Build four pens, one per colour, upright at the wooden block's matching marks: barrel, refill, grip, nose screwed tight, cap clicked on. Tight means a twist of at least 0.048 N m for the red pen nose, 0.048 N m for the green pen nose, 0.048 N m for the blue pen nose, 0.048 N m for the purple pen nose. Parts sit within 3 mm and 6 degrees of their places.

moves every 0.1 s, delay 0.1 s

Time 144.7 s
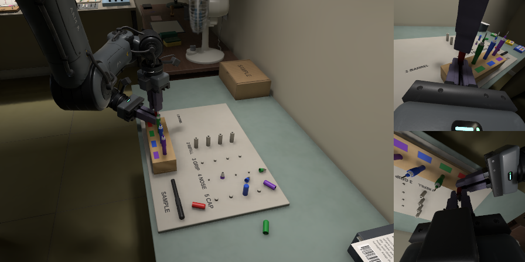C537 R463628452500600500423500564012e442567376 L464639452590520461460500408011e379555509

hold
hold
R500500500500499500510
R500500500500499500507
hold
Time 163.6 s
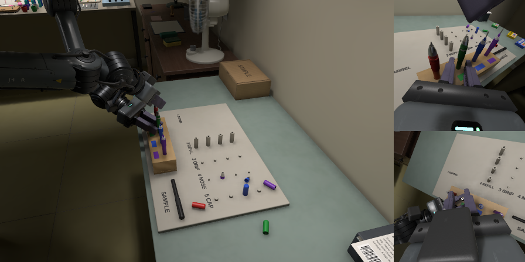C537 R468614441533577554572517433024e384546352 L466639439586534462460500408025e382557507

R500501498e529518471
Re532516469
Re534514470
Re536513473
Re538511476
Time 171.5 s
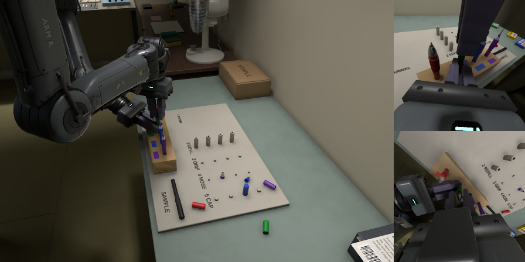C537 R466628439500600500598500481019e436568354 L467639439586534462460500408011e382557507

R499500500500444500500
R499500500500444500500
R500500500500444500500
R500500500500444500500
R500500500500444500500e500500517
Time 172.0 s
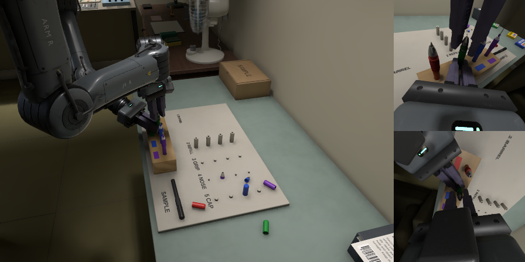C537 R466628439500600500562500578019e436568358 L467639439586534462460500408011e382557507

R500500500500444500500
R500500501500445500500e500499512
R500500500500452500500e499499505
R500500500500463500488e499499502
R500500500500479500500
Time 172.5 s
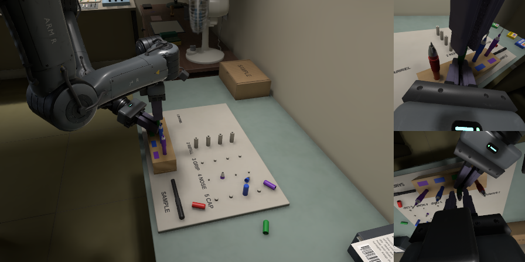C537 R466628439500600500469500595019e436568364 L467639439586534462460500408011e382557507

R500500500500493500500
hold
hold
hold
R500500500500503500500
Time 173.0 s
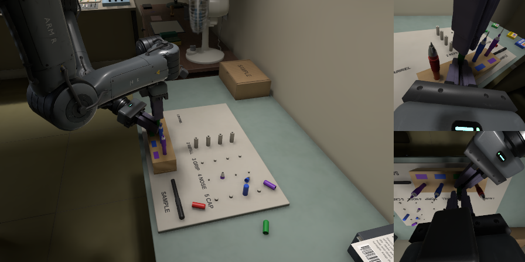C537 R466628439500600500457500590012e436568365 L467639439586534462460500408011e382557507

R500500500500516500500
R500500500500531500504
R500500500500543500500
R500500500500552500500
R500500500500555500500
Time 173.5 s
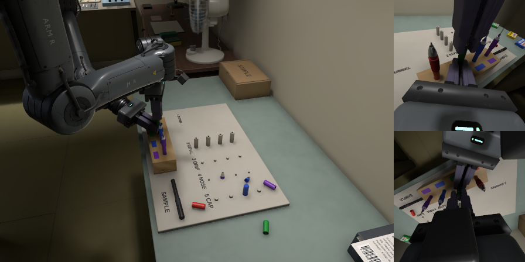C537 R466628439500600500509500600012e436568361 L467639439586534462460500408011e382557507

R500500500500556501500
R500500500500556501500
R500500500499555500500
R500500500499555500500
R500500500500556500500
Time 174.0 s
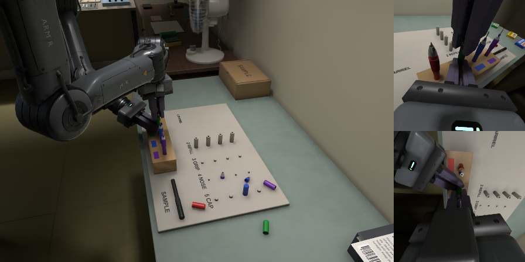C537 R466628439500600500592500539012e436568356 L467639439586534462460500408011e382557508

R500500499500556500500
R499500499500556500500
R499500500500556501500
R499500500500555501500
R499500500500555500500
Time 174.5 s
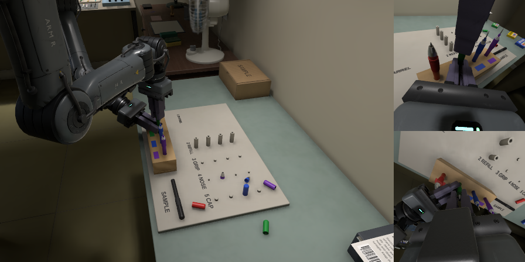C537 R466628439500600500578500437012e437568353 L467639439586534462460500408011e382557507

R499500500500556500500
R499500500500556501500
R499500500500556501500
R499500500500555500500
R499500500500555500500
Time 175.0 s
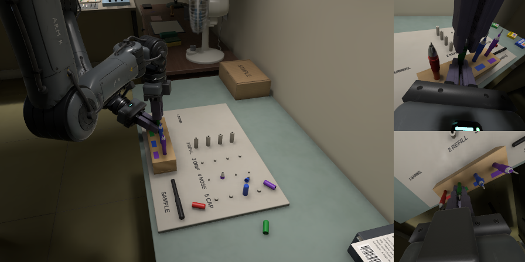C537 R466628439500600500481500402012e440568354 L467639439586534462460500408011e382557507

R499500500500556500500
R499500500500556500500
R499500500500555501500
R499500500500555501500
R499500500500556500500
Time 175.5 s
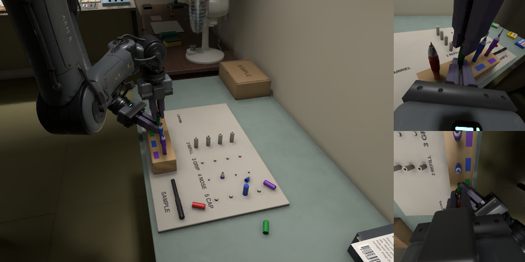C537 R466628439500600500405500470012e443568358 L467639439586534462460500408011e382557507

R500500500500554500500e504500509
R500500500500547500500e501500504 L500500500
R500500500500538500500e500500500
R500500500500521500500
hold
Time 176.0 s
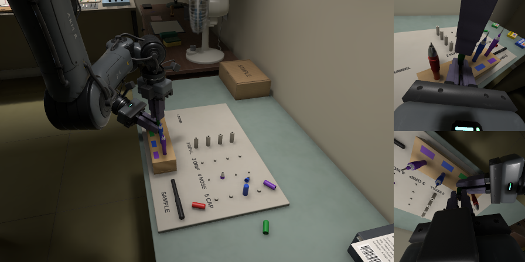C537 R466628439500600500415500553012e445568361 L467639439586534462460500408011e382557507

R500500500500501500500
hold
R500500500500500500510
R500500500500500500507
hold
hold
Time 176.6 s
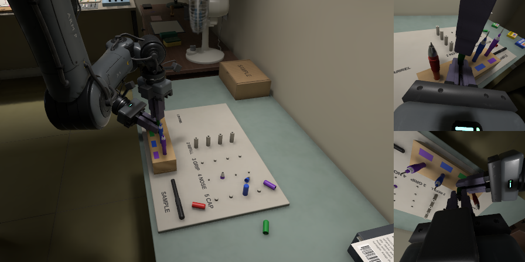C537 R466628439500600500417500555012e445568361 L467639439586534462460500408011e382557507

hold
hold
R500500501500497500500
R500500501500484500500
R500500500500470500500
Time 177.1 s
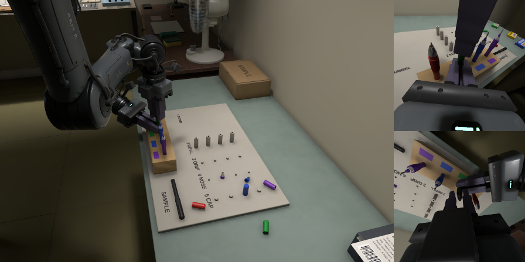C537 R466628439500600500416500554019e445568361 L467639439586534462460500408011e382557507

R500500499500457500500
R500500499500448500500
R500500500500446500500
R500500500500445500500
R500500500500445500500
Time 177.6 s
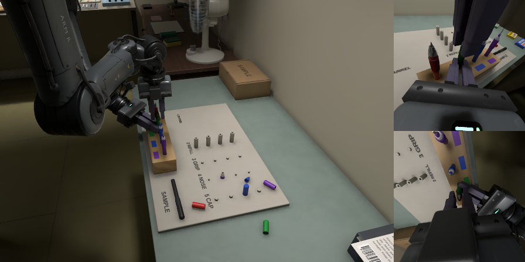C537 R466628439500600500403500474019e442568357 L467639439586534462460500408011e382557507

R500500500500445500500
R500500500500445500500
R500500500500445500500
R500500500500445501500
R500500500500445501500
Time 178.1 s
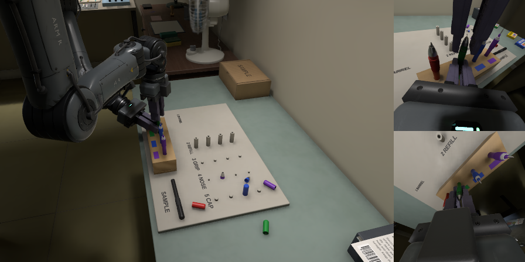C537 R466628439501600500477500403019e440568353 L467639439586534462460500408011e382557507

R500500501500445500500
R500500501500445500500
R499500500500445500500
R499500500500445500500
R500500500500445501500
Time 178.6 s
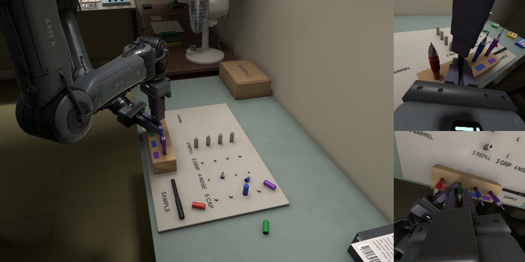C537 R466628439500600500574499433019e437568353 L467639439586534462460500408011e382557507

R500500500500445501500
R500500500500445500500
R500500500500445500500
R500499500500445500500
R499500500500445500500
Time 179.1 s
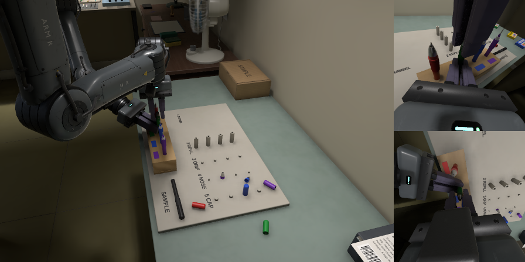C537 R466628439500600500595500532019e436568357 L467639439586534462460500408011e382557507

R500500500500445500500
R501500500500445500500
R500500500500445500500e501500517
R500500500500447500500e501500514
R500500501500454500500e500500506
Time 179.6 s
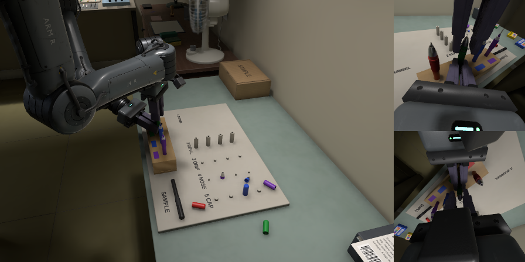C537 R466628439500600500518500598019e436568363 L467639439586534462460500408011e382557507

R499500500500463500488e499499502
R500500500500479500500
R500500500500493500500
R500500500
hold
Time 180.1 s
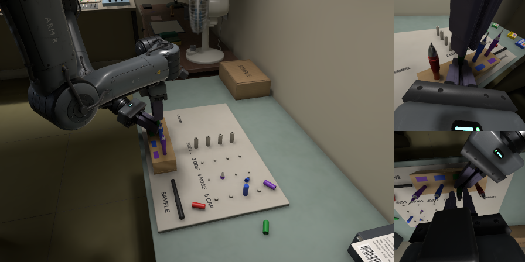C537 R466628439500600500463500593019e437568365 L467639439586534462460500408011e382557507

hold
R500500500500503500500
R500500500500516500500
R500500500500531500504
R500500500500543500500
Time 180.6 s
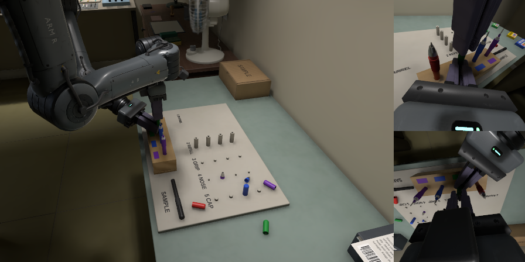C537 R466628439500600500473500596012e436568364 L467639439586534462460500408011e382557507

R500500500500552500500
R500500500500555500500
R500500500500555500500
R500500500500556500500
R500500500500556501500
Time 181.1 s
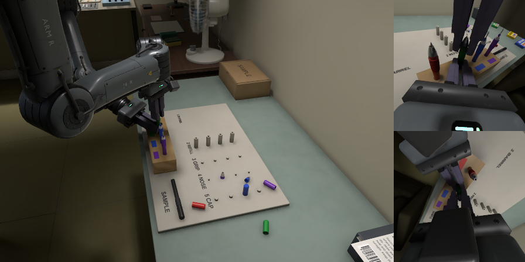C537 R466628439501600500564500577012e436568358 L467639439586534462460500408011e382557508

R500500500500555501500
R500500500500556500500
R500500499500556500500
R499500499500556500500
R499500499500555501500
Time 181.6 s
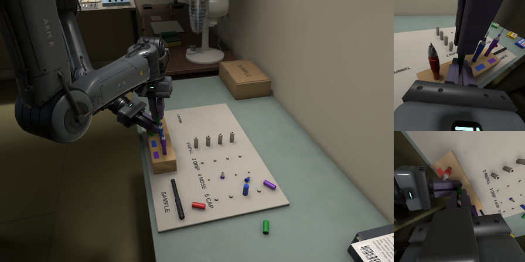C537 R466628439500600500598500479012e437568354 L467639439586534462460500408011e382557508

R499500500500555501500
R499500500500556501500
R499500500500556501500
R499500500500555500500
R499500500500555500500
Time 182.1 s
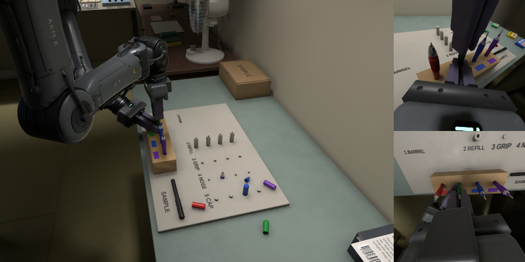C537 R466628439500600500528500404012e439568353 L467639439586534462460500408011e382557507

R499500500500556501500
R499500500500556501500
R499500500500555500500
R499500500500555500500
R499500501500556500500
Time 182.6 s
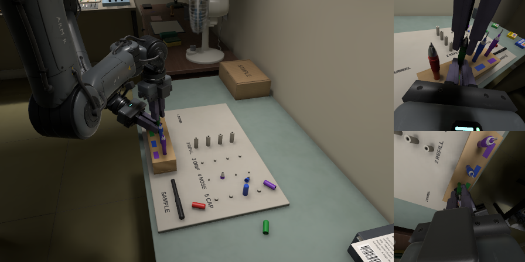C537 R466628439500600500429500429012e442568356 L467639439586534462460500408011e382557507

R499500501500556501500
R499500501500556501500
R499500501500554500500e504500509
R500500501500547500500e501500504
R500500501500537500500
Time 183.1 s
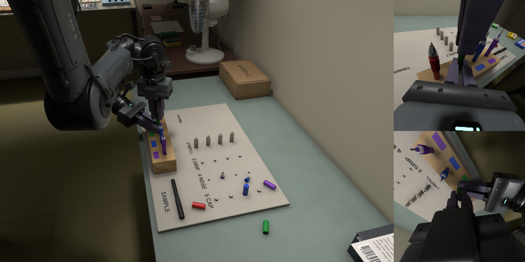C537 R466628439500600500404500529012e445568361 L467639439586534462460500408011e382557507

R500500501500521500500
hold
hold
R500500500501500500510
R500500500501500500507
